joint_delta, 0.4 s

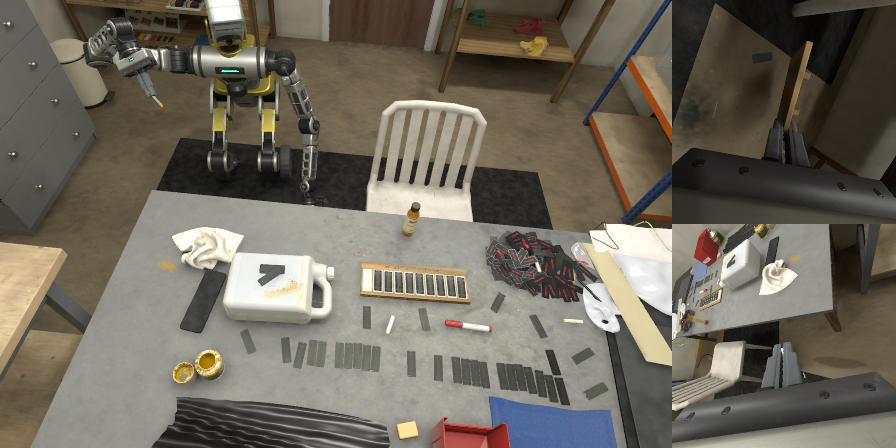R joints 126 55 -77 99 104 -84 54, 462 -193 987, 61 37 -70, 12 -91 -39, 1. L joints 12 22 -36 41 -84 -9 37, 475 328 219, 76 6 -65, 64 4 76, 5. Torso joints 87. Base. Camera 1622 340 1848, -59 6 -81, 3 100 4

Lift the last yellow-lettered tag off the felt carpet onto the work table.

R496507498512498506504499 L516499462472426484605495 T544
